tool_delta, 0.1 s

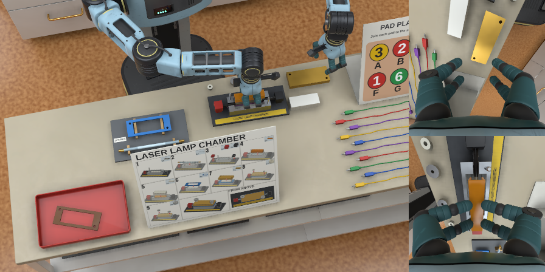R 123 1742 869, 1 100 0, 16 0 -99, 11, tips 19 -14 108, 19 14 109, -19 14 108, -19 -14 108. L 375 1689 967, 0 100 0, -47 0 88, 50, tips 18 33 131, 19 -33 131, -19 -32 131, -19 33 131. Base. Camera 2625, -1 92 39, 100 1 0

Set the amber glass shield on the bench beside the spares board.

R475490466500500500489t500504497i500493496m500493496r500506496 L500500500500500500501t500501500i500500500m500499500r500501500 B500500500
